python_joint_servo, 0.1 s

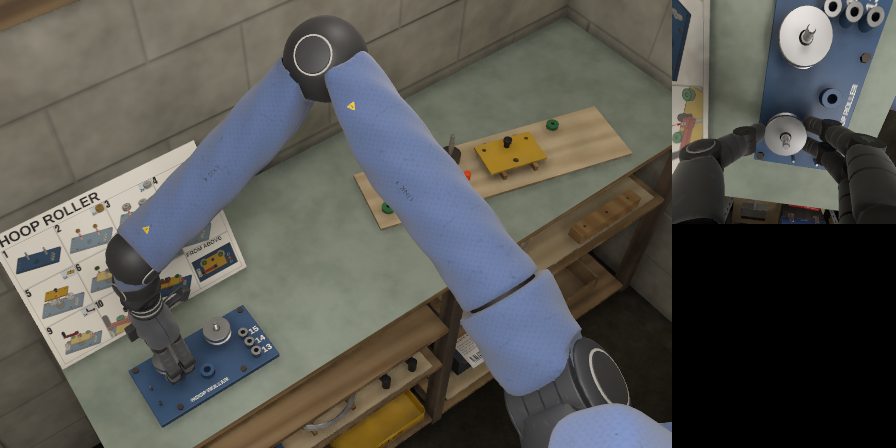R joints -46 133 17 105 -47 18 5, 704 -525 48, -1 1 -100, -65 76 1, 45, tips 0 -34 176, 15 34 178, -15 34 178. Torso joints 562. Base. Camera 376 228 1407, 0 -62 -79, -100 2 -2
arm.servo_j([-0.805, 2.315, 0.294, 1.837, -0.824, 0.320, 0.095])
arm.gripper.move(0.045)
arm.move_thumb(0.000, -0.034, 0.176)
arm.move_index(0.015, 0.034, 0.178)
arm.move_middle(-0.015, 0.034, 0.178)
torso.move(0.562)
base.move(0.000, 0.000, 0.000)

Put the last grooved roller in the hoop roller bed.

arm.servo_j([-0.801, 2.316, 0.293, 1.837, -0.826, 0.323, 0.094])
arm.gripper.move(0.048)
arm.move_thumb(0.000, -0.036, 0.176)
arm.move_index(0.015, 0.036, 0.178)
arm.move_middle(-0.015, 0.036, 0.178)
